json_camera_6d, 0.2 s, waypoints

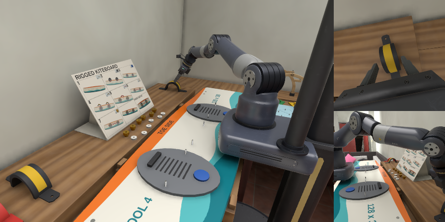R 71 -229 1447, -50 72 48, 27 -40 88, 66. Base. Camera 477, 3 -91 -42
{"arm": {"position": [0.071, -0.229, 1.447], "rotation": [-0.820, -0.573, -0.003, 0.273, -0.395, 0.877], "gripper": 0.066}, "base": [0.000, 0.000, 0.000]}

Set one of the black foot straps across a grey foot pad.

{"arm": {"position": [0.071, -0.222, 1.451], "rotation": [-0.820, -0.572, -0.003, 0.272, -0.395, 0.877], "gripper": 0.066}, "base": [0.000, 0.000, -0.001]}
